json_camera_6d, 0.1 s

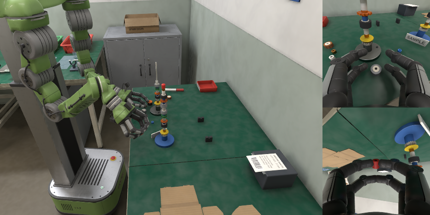R -67 100 859, 70 71 12, 39 -52 76, 7, tips 19 -11 130, 18 12 130, -18 5 129, -18 -5 130. L -95 -9 1175, 90 44 -3, -28 53 -80, 37, tips 18 27 147, 18 -27 147, -18 -27 146, -18 27 146. Base. Camera 678, -2 -84 -55
{"right": {"position": [-0.067, 0.100, 0.859], "rotation": [-0.599, 0.485, 0.637, 0.392, -0.515, 0.762], "gripper": 0.007, "thumb": [0.019, -0.011, 0.130], "index": [0.018, 0.012, 0.130], "middle": [-0.018, 0.005, 0.129], "ring": [-0.018, -0.005, 0.130]}, "left": {"position": [-0.095, -0.009, 1.175], "rotation": [0.335, -0.724, -0.603, -0.283, 0.533, -0.798], "gripper": 0.037, "thumb": [0.018, 0.027, 0.147], "index": [0.018, -0.027, 0.147], "middle": [-0.018, -0.027, 0.146], "ring": [-0.018, 0.027, 0.146]}, "base": [0.000, 0.000, 0.000]}

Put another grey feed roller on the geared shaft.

{"right": {"position": [-0.067, 0.100, 0.859], "rotation": [-0.599, 0.486, 0.636, 0.392, -0.515, 0.762], "gripper": 0.000, "thumb": [0.018, 0.004, 0.121], "index": [0.019, -0.015, 0.109], "middle": [-0.018, -0.019, 0.110], "ring": [-0.018, 0.019, 0.111]}, "left": {"position": [-0.094, 0.000, 1.181], "rotation": [0.335, -0.722, -0.605, -0.291, 0.532, -0.795], "gripper": 0.031, "thumb": [0.018, 0.022, 0.147], "index": [0.018, -0.022, 0.147], "middle": [-0.018, -0.022, 0.146], "ring": [-0.018, 0.023, 0.146]}, "base": [0.000, 0.000, 0.000]}
